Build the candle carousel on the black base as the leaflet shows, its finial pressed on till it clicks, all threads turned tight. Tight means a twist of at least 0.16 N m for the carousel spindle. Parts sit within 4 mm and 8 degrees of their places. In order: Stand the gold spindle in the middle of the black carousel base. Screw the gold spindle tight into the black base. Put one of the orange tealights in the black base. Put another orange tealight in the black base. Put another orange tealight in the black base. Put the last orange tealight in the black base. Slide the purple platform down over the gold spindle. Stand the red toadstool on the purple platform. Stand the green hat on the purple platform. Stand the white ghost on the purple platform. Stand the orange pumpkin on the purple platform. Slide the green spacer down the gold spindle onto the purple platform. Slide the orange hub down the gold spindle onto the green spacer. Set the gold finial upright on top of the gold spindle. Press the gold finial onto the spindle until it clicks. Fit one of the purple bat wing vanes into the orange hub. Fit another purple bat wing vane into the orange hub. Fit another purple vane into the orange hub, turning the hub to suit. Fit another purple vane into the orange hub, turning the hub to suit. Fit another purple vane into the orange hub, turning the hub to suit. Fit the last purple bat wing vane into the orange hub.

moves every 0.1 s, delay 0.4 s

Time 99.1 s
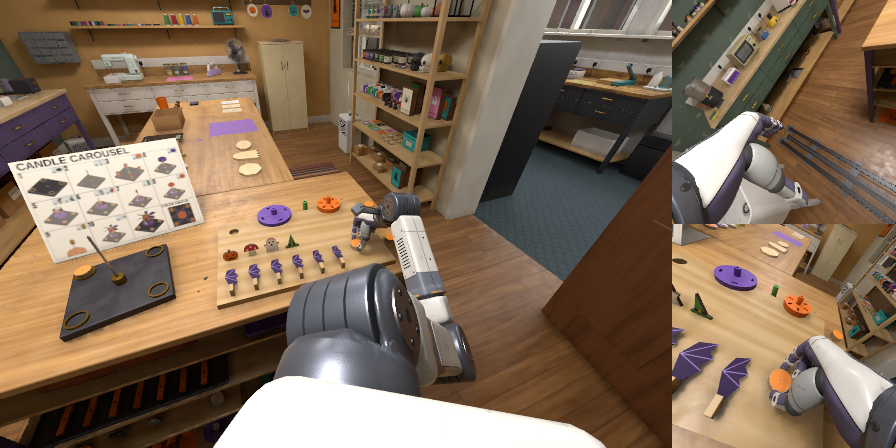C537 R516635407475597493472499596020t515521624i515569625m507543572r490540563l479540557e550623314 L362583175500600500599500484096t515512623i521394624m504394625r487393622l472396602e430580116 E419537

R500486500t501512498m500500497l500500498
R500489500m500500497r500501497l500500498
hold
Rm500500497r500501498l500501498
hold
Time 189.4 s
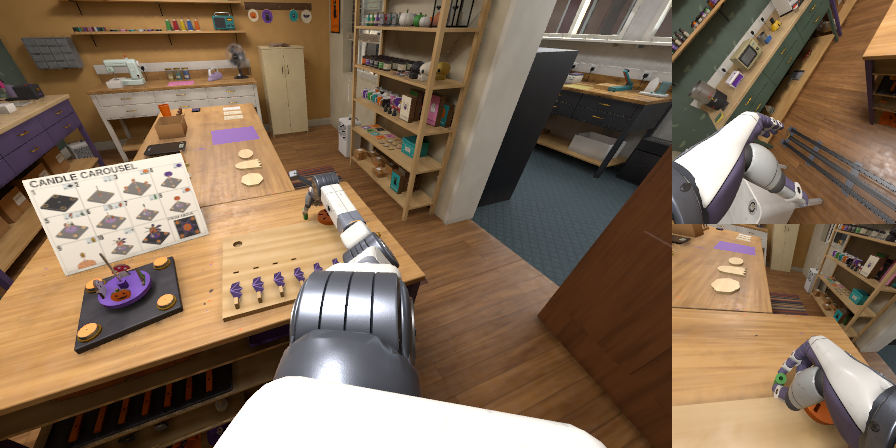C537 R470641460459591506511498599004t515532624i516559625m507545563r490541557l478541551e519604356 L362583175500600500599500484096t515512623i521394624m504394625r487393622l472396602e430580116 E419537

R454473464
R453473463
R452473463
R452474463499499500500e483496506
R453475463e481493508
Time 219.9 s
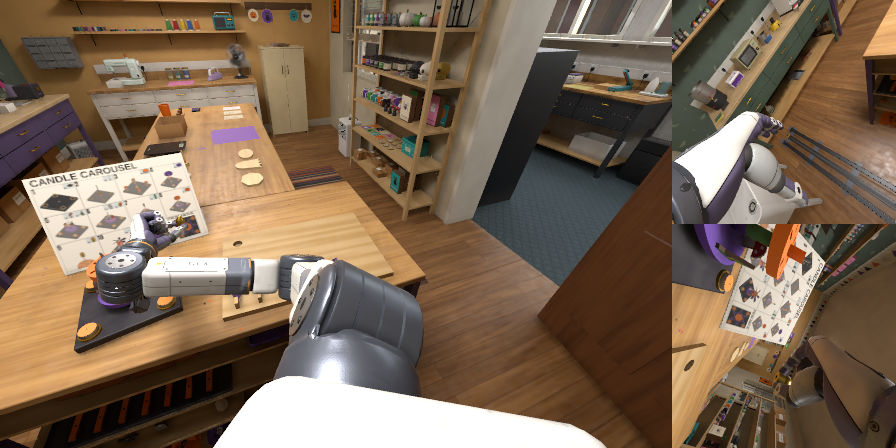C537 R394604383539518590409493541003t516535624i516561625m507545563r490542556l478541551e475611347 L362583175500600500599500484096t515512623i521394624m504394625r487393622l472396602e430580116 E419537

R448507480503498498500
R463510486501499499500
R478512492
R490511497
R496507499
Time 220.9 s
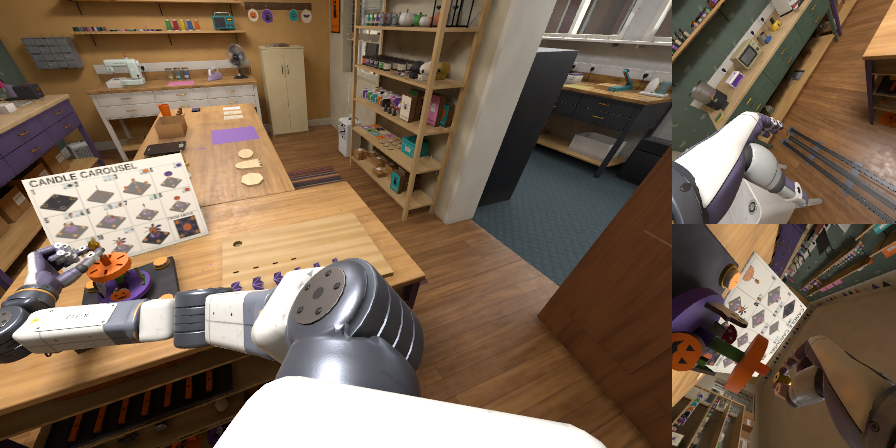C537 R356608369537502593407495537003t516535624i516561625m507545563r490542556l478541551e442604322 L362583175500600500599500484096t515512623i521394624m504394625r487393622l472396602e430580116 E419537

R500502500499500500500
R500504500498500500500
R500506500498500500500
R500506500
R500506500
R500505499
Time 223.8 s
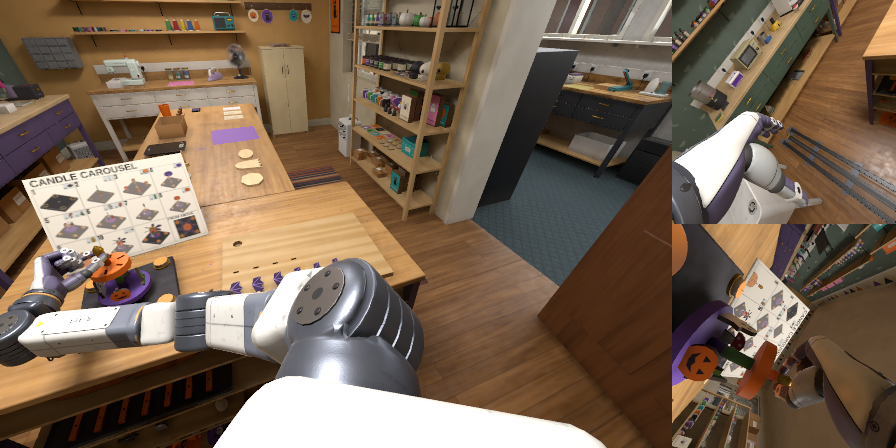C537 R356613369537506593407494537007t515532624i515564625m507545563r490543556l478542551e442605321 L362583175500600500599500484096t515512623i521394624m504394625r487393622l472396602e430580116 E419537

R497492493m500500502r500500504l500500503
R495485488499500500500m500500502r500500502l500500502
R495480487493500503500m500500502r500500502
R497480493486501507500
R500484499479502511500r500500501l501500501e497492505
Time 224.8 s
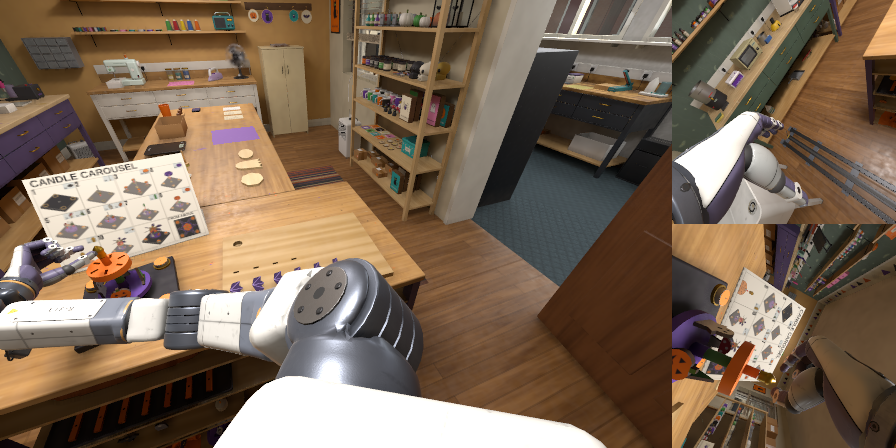C537 R355605364536530588409492540014t515526624i516568625m506543573r490540565l478540559e440602322 L362583175500600500599500484096t515512623i521394624m504394625r487393622l472396602e430580117 E419537

R503494507471502515500
R503495508471502515500
R503496509471501515500
R504496510472501515500
R505497511472501514500
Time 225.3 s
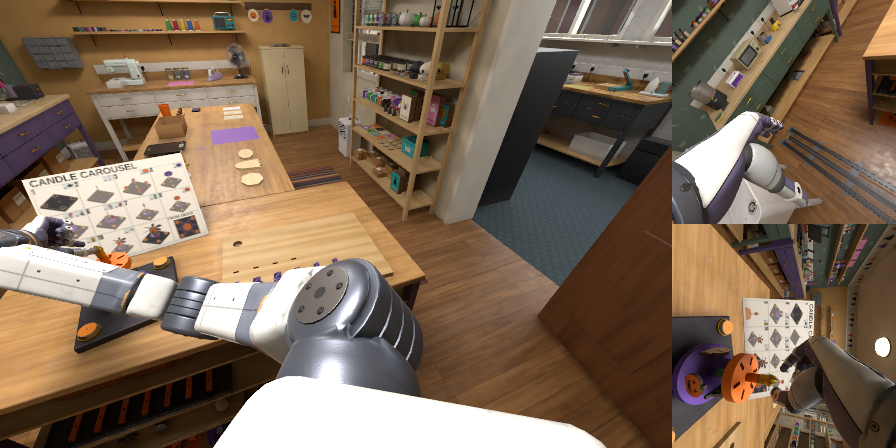C537 R355603366524577559412491547014t515526624i516568625m506543574r490540566l478539560e440600324 L362583175500600500599500484096t515512623i521394624m504394625r487393622l472396602e430580116 E419537

R505499513474502513500
R503499509483501508500
hold
hold
hold
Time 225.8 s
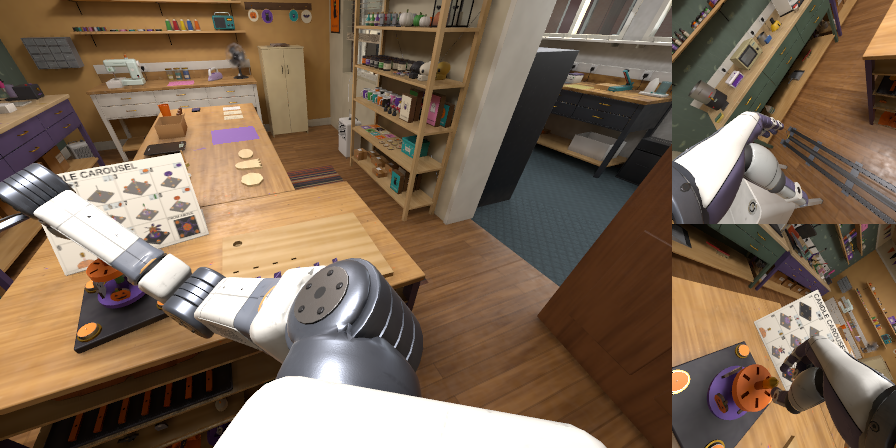C537 R356602369501599512415494553014t515526624i516568625m506543574r490540566l478539560e442599327 L362583175500600500599500484096t515512623i521394624m504394625r487393622l472396602e430580116 E419537

hold
Rt500504500i500496500
hold
Rt500504500i500496500
Rt500504500i500496500
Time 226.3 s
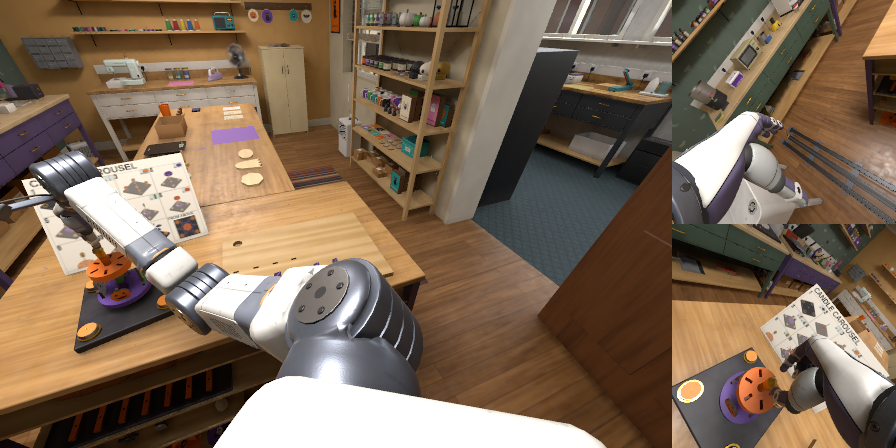C537 R357602371496600502416495554014t515526624i516568625m506543574r490540566l478539560e442599328 L362583175500600500599500484096t515512623i521394624m504394625r487393622l472396602e430580117 E419537

Ri500496500
Rt500503500i500495500m500500501
Rt500503500i500495500
Rt499504500i500495500
Rt500504500i501495500
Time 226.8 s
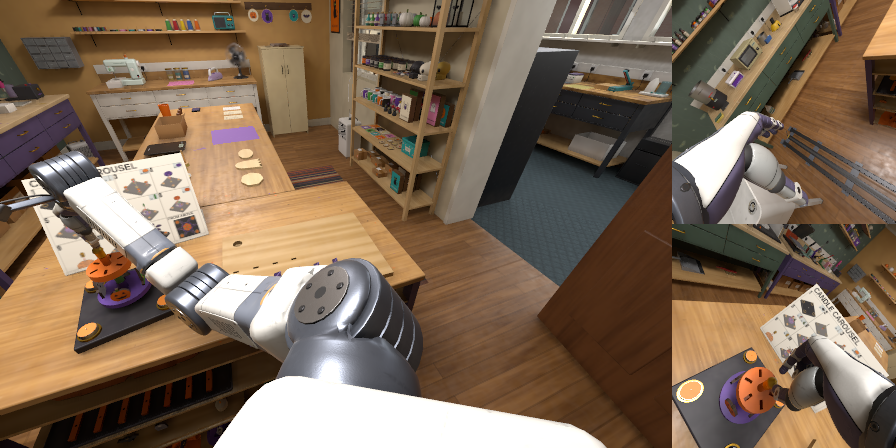C537 R357602370496600503416495554007t515531624i516563625m506543574r490540566l478539560e442599327 L362583175500600500599500484096t515512623i521394624m504394625r487393622l472396602e430580116 E419537

Rt500504500i501495500
Rt500504500i501495500
Rt500504500
R500501500t500504500
R500504500t500504500
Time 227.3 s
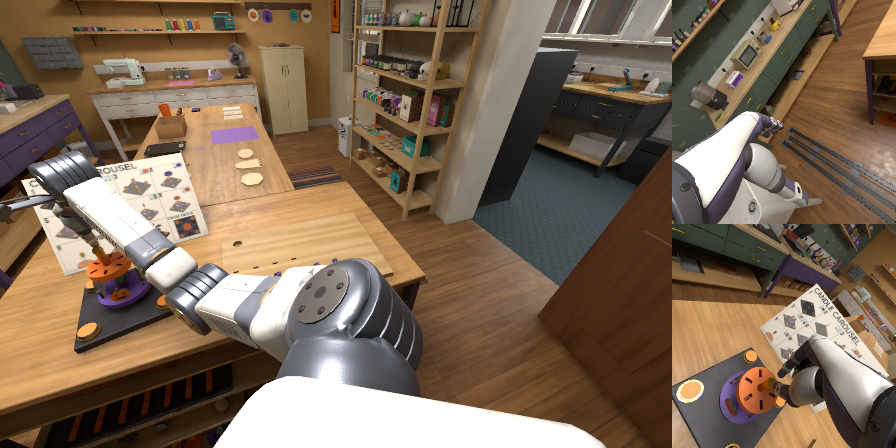C537 R357602370496600503416495554000t515536624i516555626m506543574r490540566l478539560e442599327 L362583175500600500599500484096t515512623i521394624m504394625r487393622l472396602e430580116 E419537

R500508499501501500500t500505499i501493498m500500499l501500499
R500509499t500508497i501490496m500500497r500500497l501500497
R499508500t500504498i500494498
R500508500t501507498i501491497m500500497r500500497
R500511501r500501498l500501499
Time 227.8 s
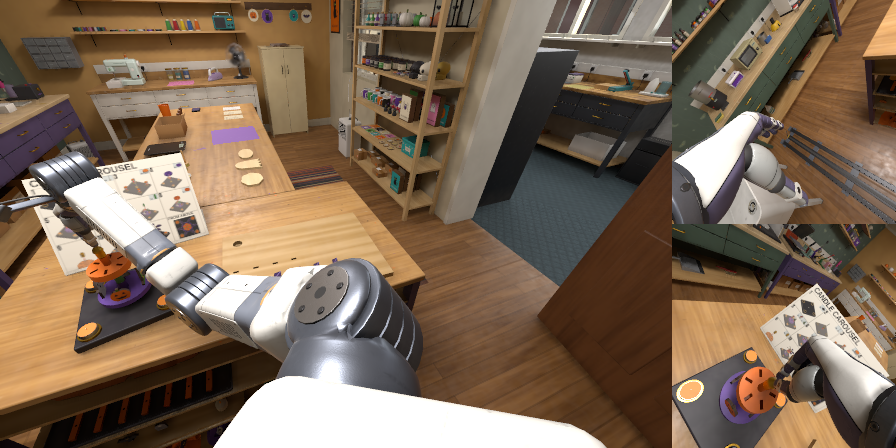C537 R357603370496600503416495554000t515540625i517553626m506543574r490540566l478539560e442600327 L362583175500600500599500484096t515512623i521394624m504394625r487393622l472396602e430580116 E419537

R500513501
R500514501
R499514501
hold
R500510501
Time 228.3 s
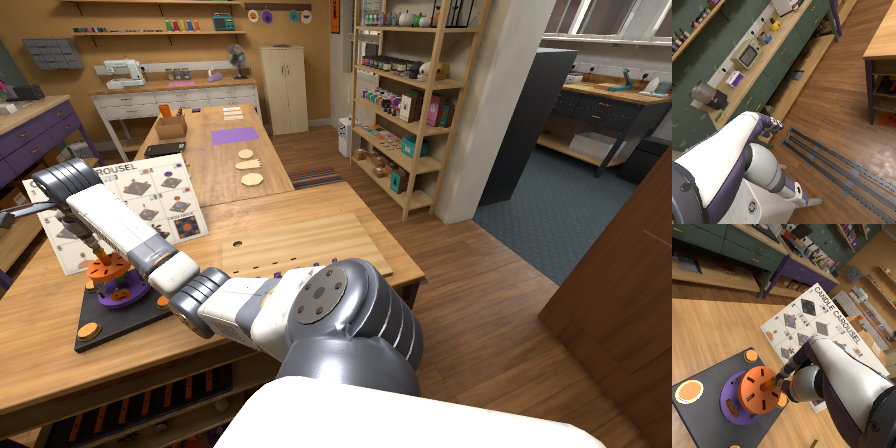C537 R356604371495600504416493554000t514540625i517549625m506543570r490541563l479539557e442601327 L362583175500600500599500484096t515512623i521394624m504394625r487393622l472396602e429580117 E419537

R500506502
R500502502
R501497502
R501494502t503509497i502492497
R501492502499499500500
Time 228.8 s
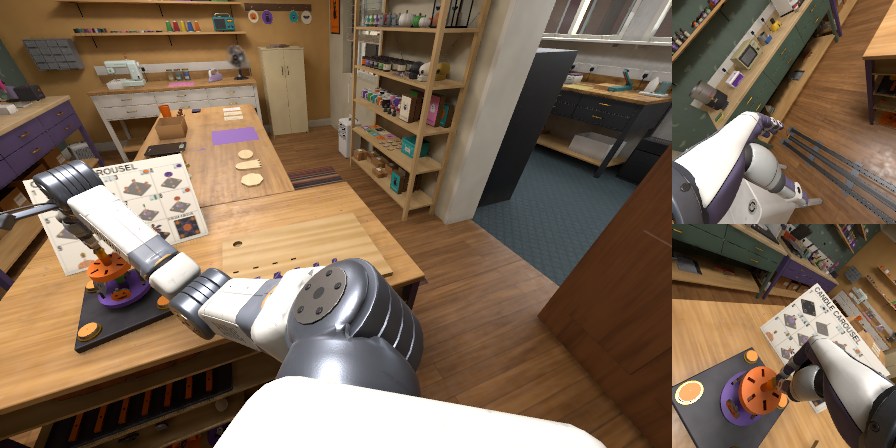C537 R356604370495600504416494554000t513541624i517549625m506543570r490541562l479540556e442601327 L362583175500600500599500484096t515512623i521394624m504394625r487393622l472396602e430580117 E419537

Rt503505499i500499500m500500501r500499502l500500501
Rt503509498i500494498
R500500500t503513496i501490496r500500501
Ri502489496m500500499r500501498l501500499
Rt503510497i501491497
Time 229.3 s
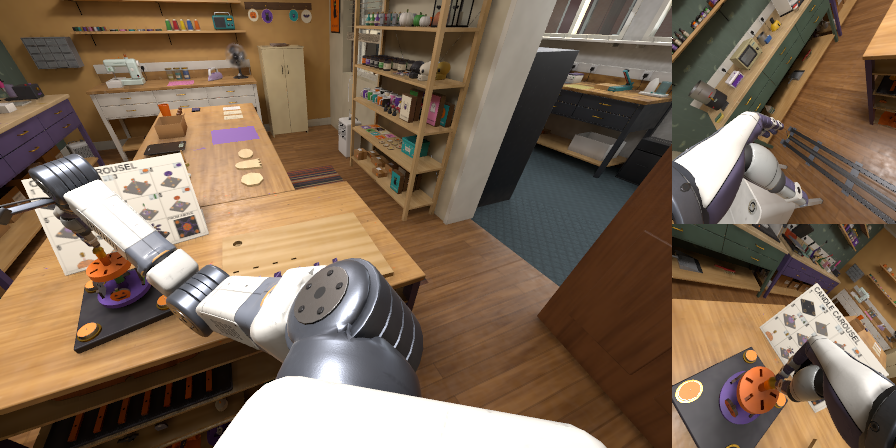C537 R357602370496600503416495554000t513540624i518549625m506543570r490541562l479540556e442599327 L362582175500600500599500484096t515512623i521394624m504394625r487393622l472396602e430580116 E419537

Rt504511496i501490496
Rt503504499i500497499
Rt502501500i499502501m500500501r500500501l500500501
Ri499503501m500500502r500499502l500500502
Rt502504498i500499499m500500503r500499503
Rt502506498i501495498m500501500r500500501l501500500
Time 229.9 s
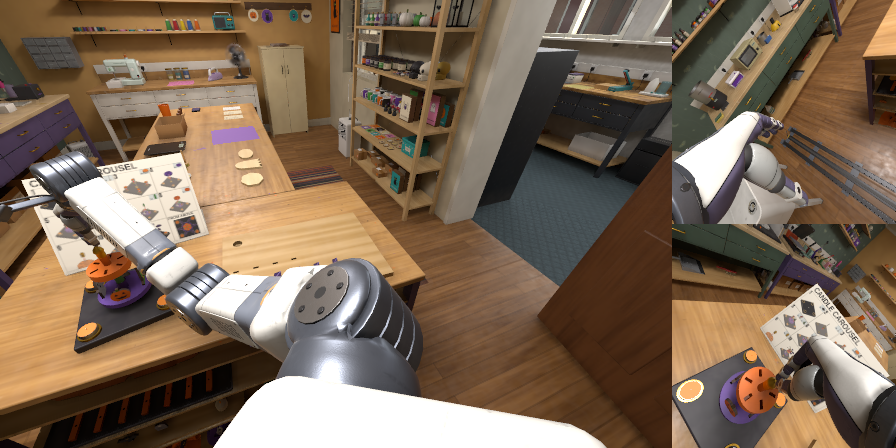C537 R357602371496600502416495554000t512540625i518549625m506543570r490541562l479540556e442599327 L362583175500600500599500484096t515512623i521394624m504394625r487393622l472396602e430580116 E419537

R500499500m500501498r500501498l500500499
R500494500m500500497r500500497l500500498
R500488500i501496499r500500497l500500498
R500488500m500500498
Rr500501499
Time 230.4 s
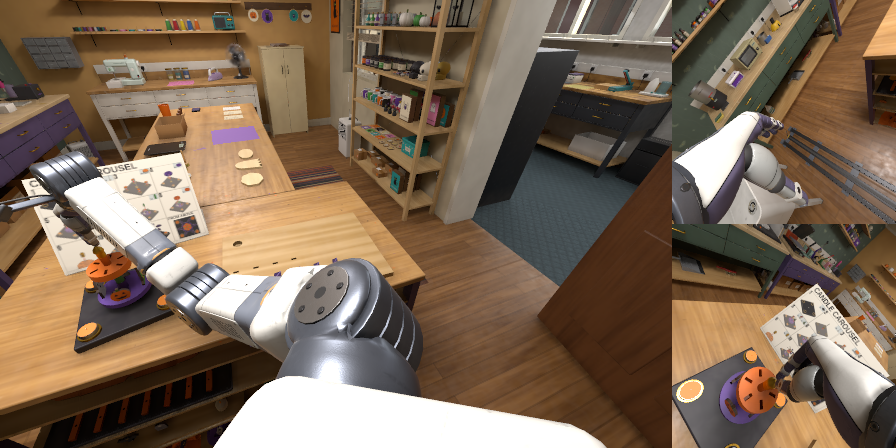C537 R357602371496600502416495554000t513541624i517551625m506544571r490541564l479540557e442599327 L362583175500600500599500484096t515512623i521394624m504394625r487393622l472396602e430580116 E419537

Rt502504498
hold
hold
Ri500497499 B502501498
B509506492
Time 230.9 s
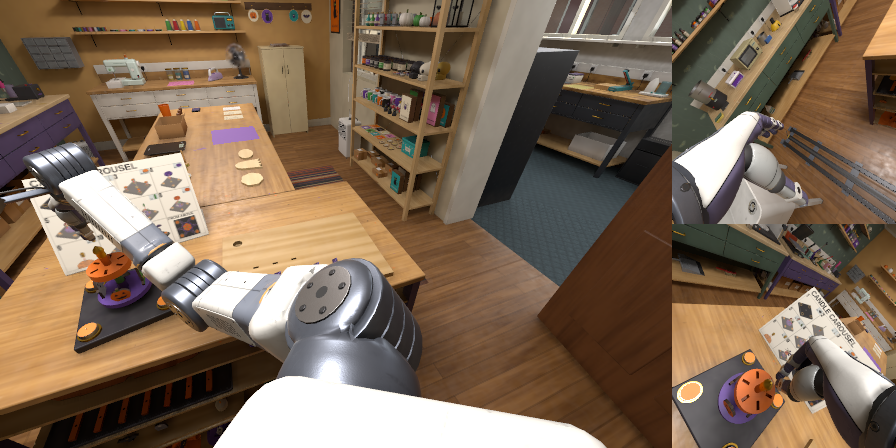C537 R357598371496600503416495554000t513541624i518551626m506544568r490541561l479540555e441597328 L362583175500600500599500484096t515512623i521394624m504394625r487393622l472396602e430580116 E419537

B521512482
B534519472
Rt502504499 B543526464
Ri501497499 B548531459
B549534457
Rt501504499 B547534457
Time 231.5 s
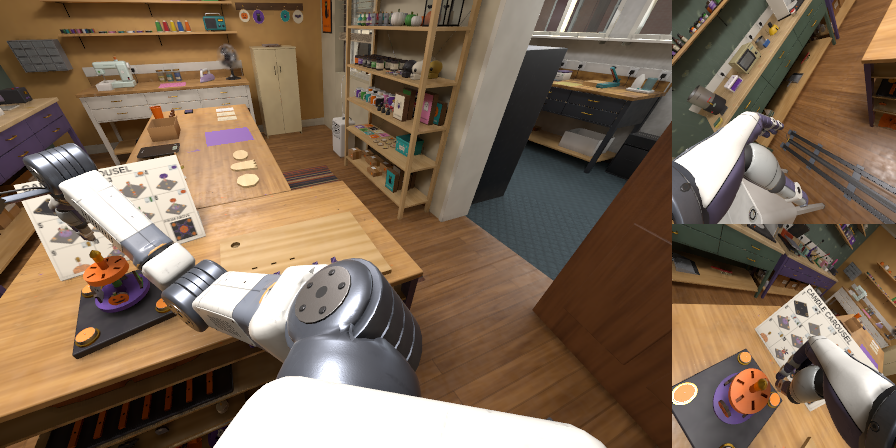C537 R356597370495600502416495554000t513541624i518551626m506544568r490541561l479540555e439597328 L362582175499600500599501484096t515512623i521394624m504394625r487393622l472396602e428580116 E419537

B542533461
Ri500498499 B533528468
B524521477
B513512486
hold
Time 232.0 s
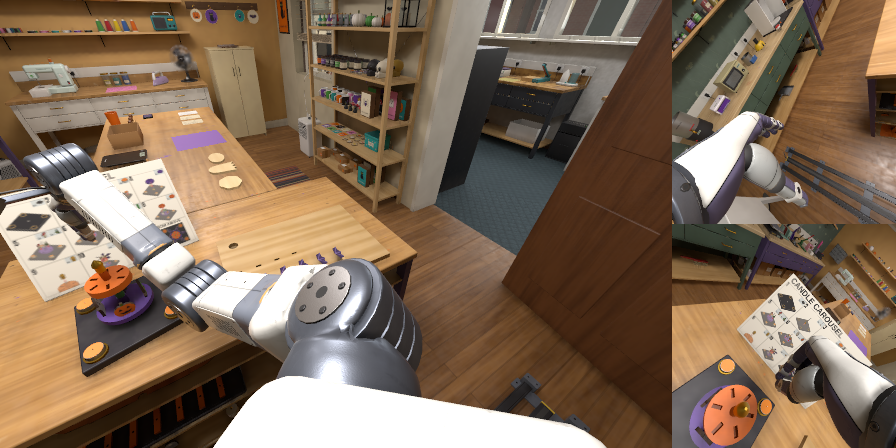C537 R357598371496600502416495554000t513540624i518551625m506544568r490541561l479540555e441597328 L363583175500600500599500484096t515512623i521394624m504394625r487393622l472396602e430580117 E419537

hold
hold
hold
hold
hold
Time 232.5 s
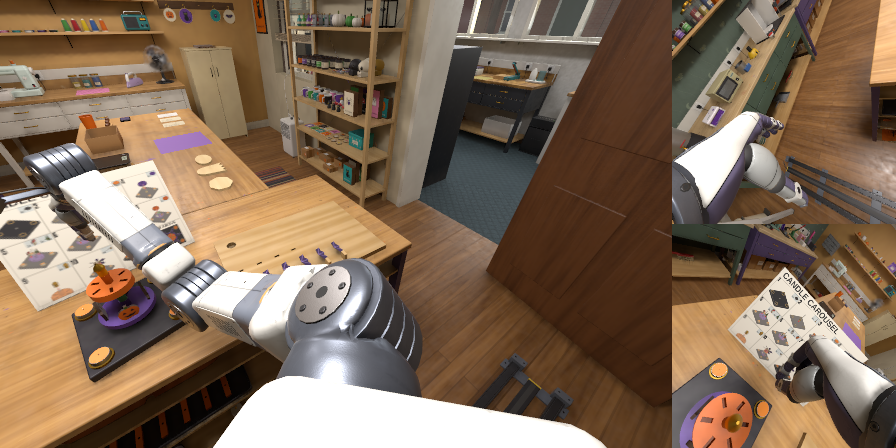C537 R357598371496600502416495554000t513541624i518552625m506544568r490541561l479540555e441597328 L362583175500600500599500484096t515512623i521394624m504394625r487393622l472396602e430580117 E419537

hold
hold
hold
hold
hold
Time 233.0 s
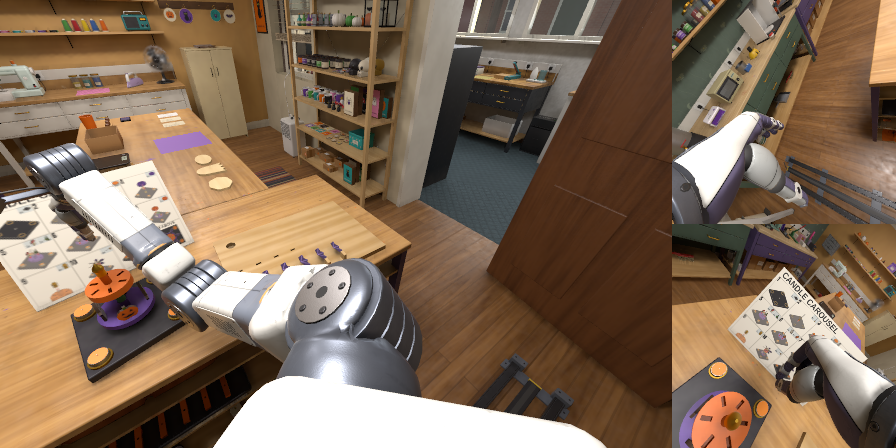C537 R357598371496600503416495554000t513541624i518552625m506544568r490541561l479540555e441597328 L363583175500600500599500484096t515512623i521394624m504394625r487393622l472396602e430580117 E419537

R512506499500498500500t501502499i500498500
R525512499500495500500t501496500i500504501m500500502r500500502l500500501
R539518499500490500500t501489500i499511501m500500505r500498503l501499502
R547521499500485500500t501487500i498516501m500500505r500498504l501499503
R553525499500481500500t500491500i497515501m500500504r500499503
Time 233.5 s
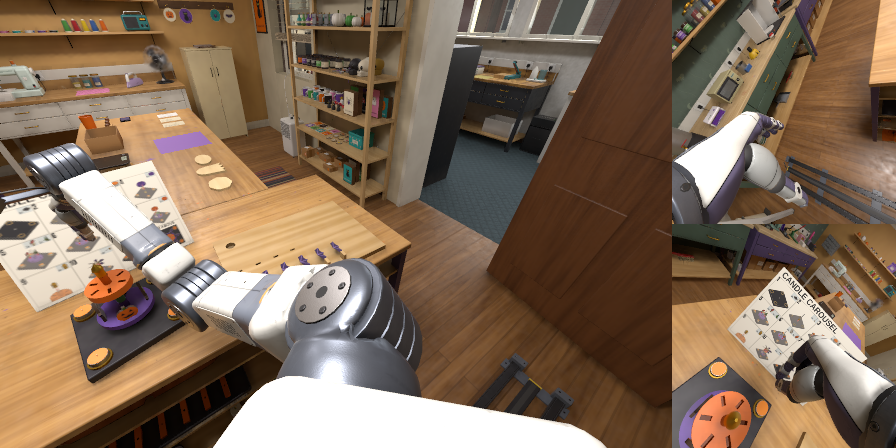C537 R358599370496600503415495553000t513541624i518552626m506544568r490541561l479540555e442598328 L363583175500600500599500484096t515512623i521394624m504394625r487393622l472396602e430580117 E419537

R555527498499479499500t500496500i498508499
R556527498499478499500i499500498l500500501
R557527498499476500500t501501501r500501501
R557526498500476500500e545522502
R557527498500476500500e544519500
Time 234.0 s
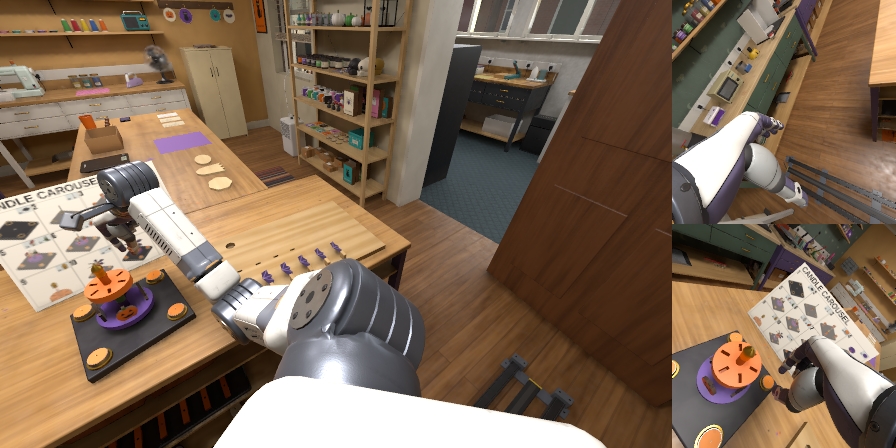C537 R382610369495600502404495529012t514528624i516567627m506544574r490540565l479539559e460615331 L362583175500600500599500484096t515512623i521394624m504394625r487393622l472396602e430580116 E419537

R557527498500477499500t500501500e552513506
R557527498499477499500e564506514
R556527498499477499500e569499516
R556527498499478500500e566496512
R550524499499482500500e555495505
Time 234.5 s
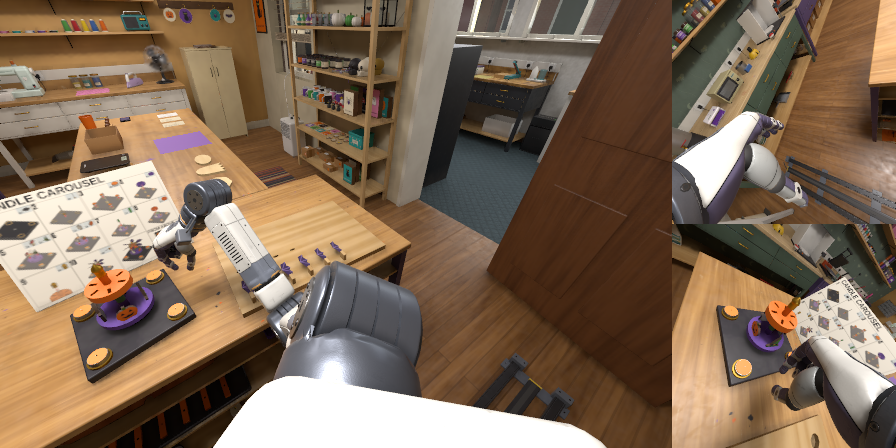C537 R411624368495600501401495488009t515529625i515565625m506544575r490540566l479539559e485626333 L362583175500600500599500484096t515512623i521394624m504394625r487393622l472396602e430580116 E419537

R544521499499486500500e548493502
R533516499499490499500e535494499
R524512499500494499500
R514507499
hold
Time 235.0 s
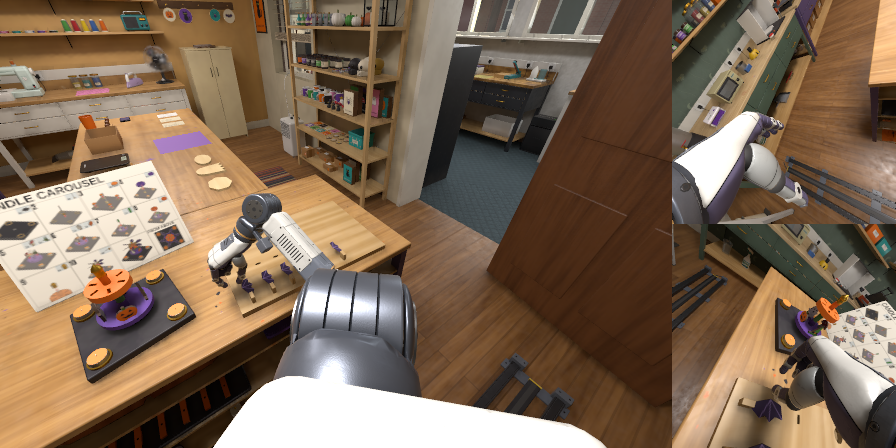C537 R437636367495600498410495456009t515530624i515565625m506544575r490540566l479539559e516625337 L362582175500600500599500484096t515512623i521394624m504394625r487393622l472396602e430580116 E419537

hold
hold
R499507501499500500500
R500514501
R500518500499499501500
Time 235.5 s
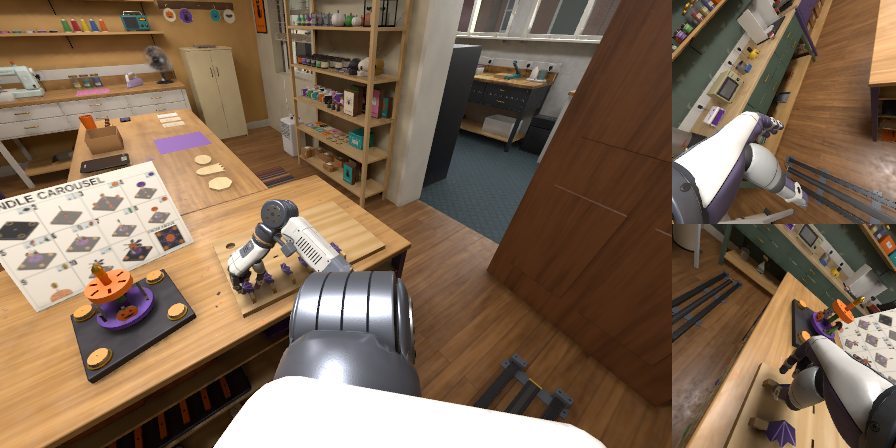C537 R444639366496600498413496451009t515530624i515565625m506544575r490540566l479539559e522625336 L362583175500600500599500484096t515512623i521394624m504394625r487393622l472396602e430580116 E419537

R500516500
R499513500
R500509500
R500505500
hold
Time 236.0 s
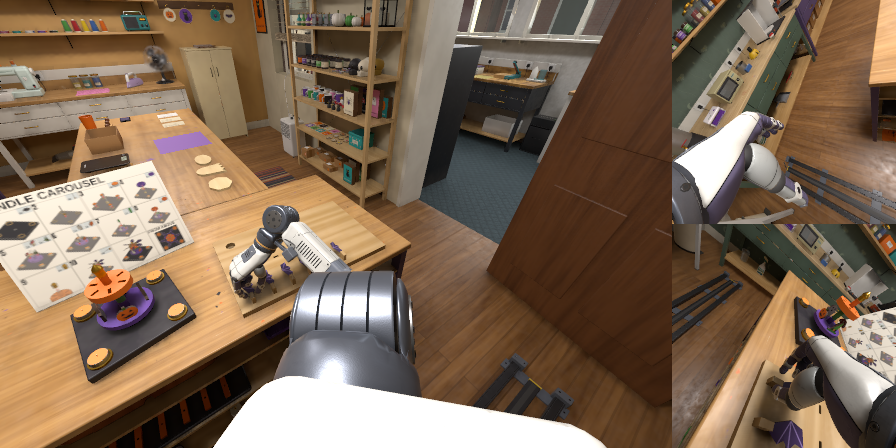C537 R443645367495600497413494450009t515530624i515565625m506544575r490540566l479539559e522626334 L362583175500600500599500484096t515512623i521394624m504394625r487393622l472396602e430580116 E419537

hold
R500500500
hold
Rt500505500i500496500
hold
Rt500505500i500496500
Rt500505500i500496500
Rt500505500i500496500
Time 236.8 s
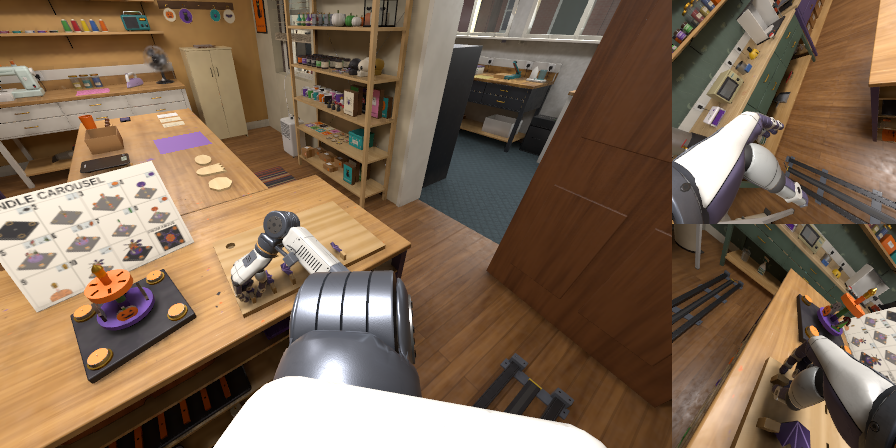C537 R443648367495600497413494450009t515530624i515564625m506544575r490540566l479539559e523626333 L362583175500600500599500484096t515512623i521394624m504394625r487393622l472396602e430580116 E419537

Rt500505500i500496500
Rt500503499i500497499
Rt501507497i501493497m500500498r500500498l500501499
Rt501512495i502488495m500500497r500500497l500500497
Rt501513495i502488495m500500497l501500497
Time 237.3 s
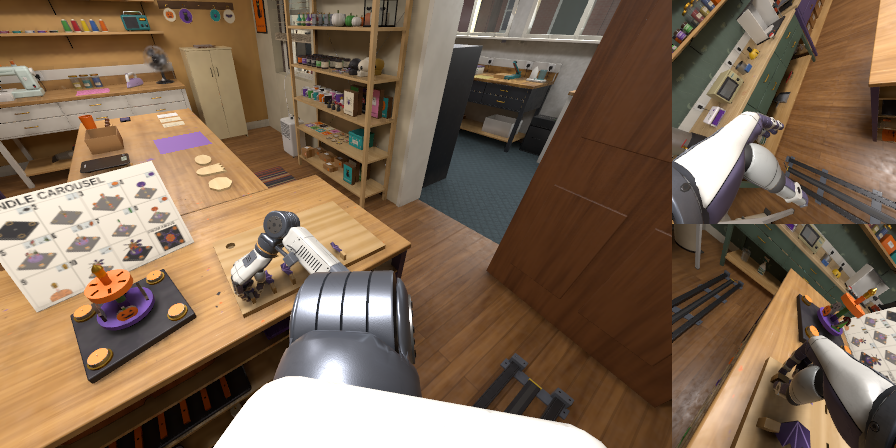C537 R443648367495600497413494450000t515537625i516559626m506544575r490540566l479539559e523626333 L362583175500600500599500484096t515512623i521394624m504394625r487393622l472396602e430580116 E419537

R500497500i502488496m500500497r500500497l501501497
R500491500m500500497r499500497l501501497
R499482500m500500497
R497476500m500500497r500500497l500500498
R487473500
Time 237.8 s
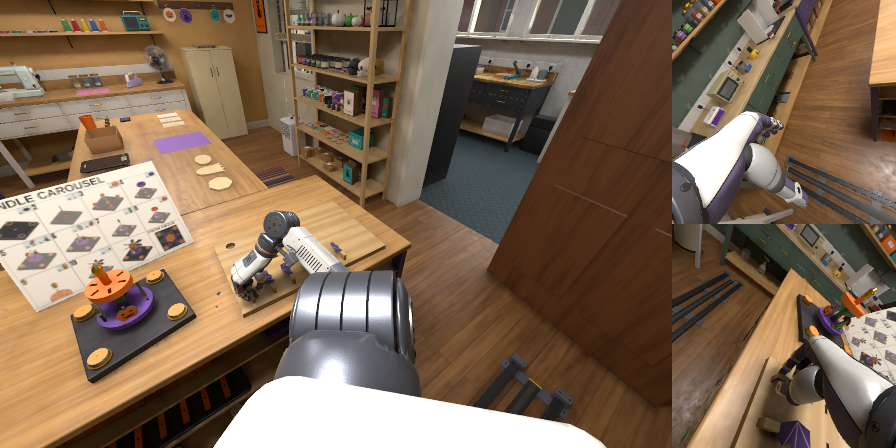C537 R443648367495600497413494450000t515538624i516558625m506544572r491540563l479539557e523626333 L362583175500600500599500484096t515512623i521394624m504394625r487393622l472396602e430580116 E419537

R470472500t502512496m500500497r500501497l500500498
R454473500500499500500
R446472500500498500500m500500497r500501498l500501499e454485525
R443472501500498500500e450482523
R443473502500498500500m500500497r500501499l500501499e449479520
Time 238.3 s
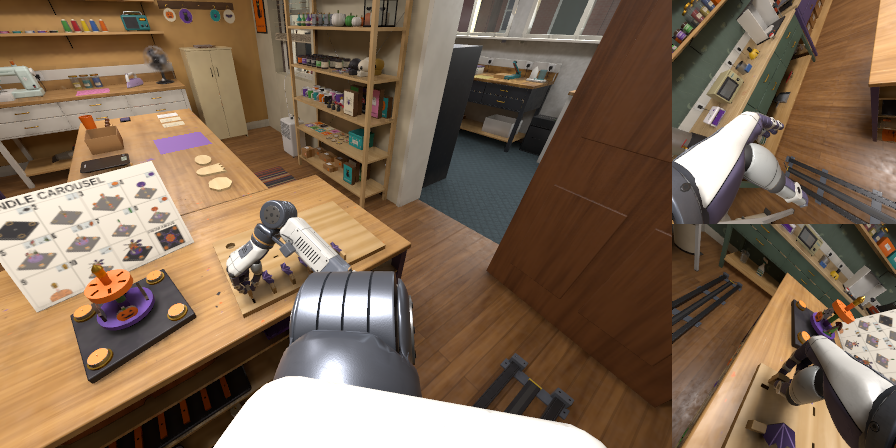C537 R440637367495600497413494450000t515538624i516558625m507544568r490540559l479540553e517623339 L362583175500600500599500484096t515512623i521394624m504394625r487393622l472396602e430580116 E419537

R443475504500497500500e447476517
R443477505500497501500e446474512
R441477506500497501500m500501500r499501499l500501500e444471507
R441476505501497501500e443468502
R441477502501497501500
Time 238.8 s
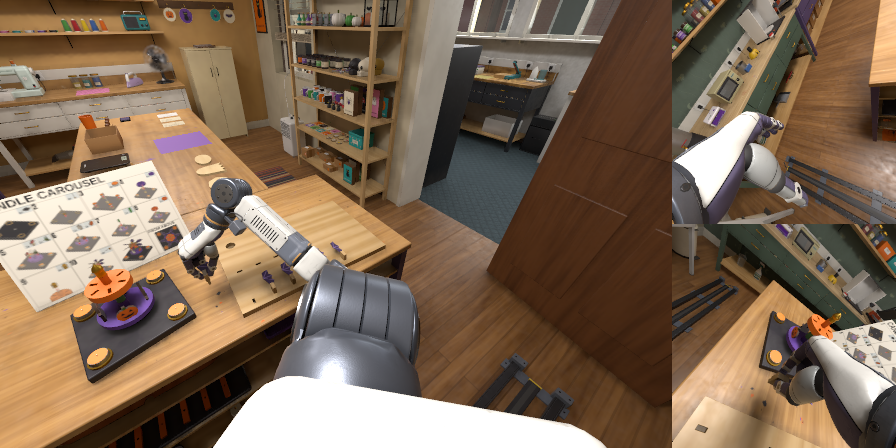C537 R412623367496600497415495447000t515538624i516558625m507544563r490542557l478541551e492613351 L362583175500600500599500484096t515512623i521394624m504394625r487393622l472396602e430580116 E419537

R440479498501497501500
R444485491501497500500
R450492483
R461500481500499501500
R475507483500499501500
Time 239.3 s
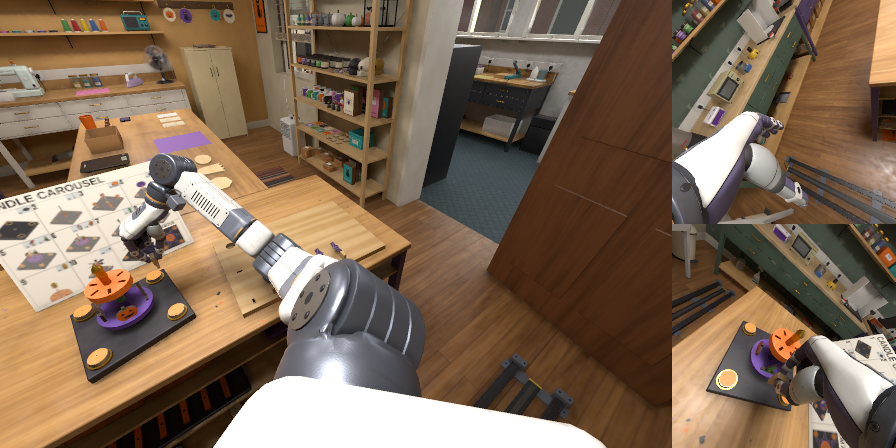C537 R382612369496600497418495443000t515538624i516558625m507545563r490543556l478542551e463596351 L362583175500600500599500484096t515512623i521394624m504394625r487393622l472396602e430580116 E419537

R487509489
R494507494
hold
hold
R500500499
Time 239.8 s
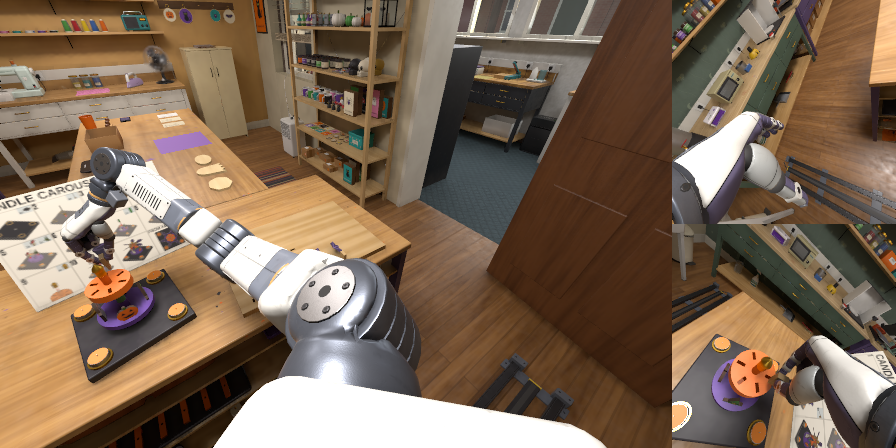C537 R363610363497600497420496440000t515538624i516558625m507545563r490543556l478542551e449588345 L362583175500600500599500484096t515512623i521394624m504394625r487393622l472396602e430580117 E419537

hold
hold
R501501500499499503500
R502502500497498505500
R502503500
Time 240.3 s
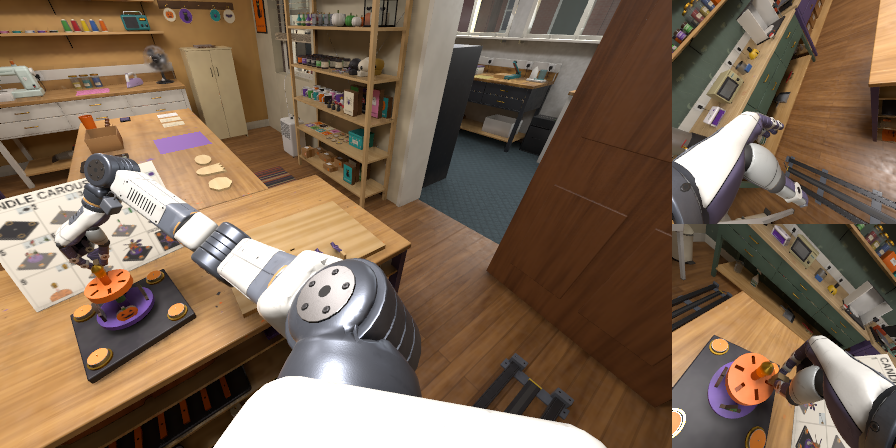C537 R362611361496600497420495440000t515538624i516558625m507545563r490543556l478542551e449588344 L362583175500600500599500484096t515512623i521394624m504394625r487393622l472396602e430580116 E419537

R500503500
R499504500
R500505500
R500505500
R500504500
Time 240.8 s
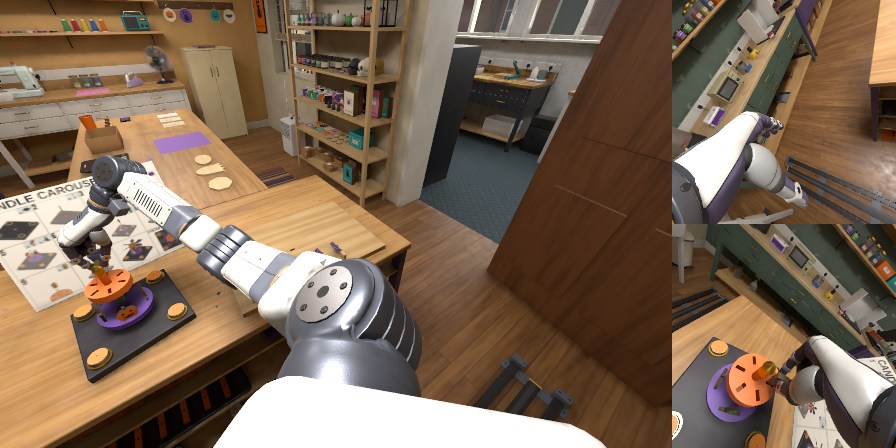C537 R362612361492600494421490439000t515538624i516558625m507545563r490543556l478542551e450590345 L362583175500600500599500484096t515512623i521394624m504394625r487393622l472396602e430580116 E419537

hold
hold
hold
R500503500
R500505501
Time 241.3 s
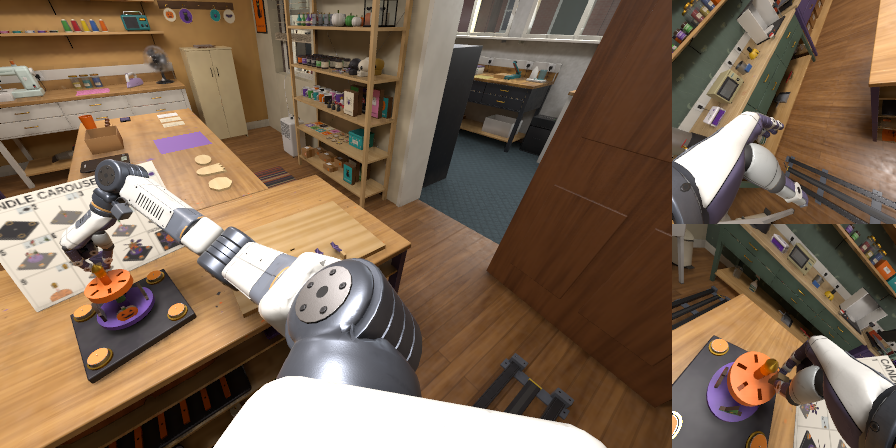C537 R362614361492600494421490439000t515538624i516558625m507545563r490543556l478542551e451591344 L362583175500600500599500484096t515512623i521394624m504394625r487393622l472396602e430580116 E419537

R500506501
R500504500
R499502498500495499500
R498500498500490500500
R498500498500491500500
R499500500
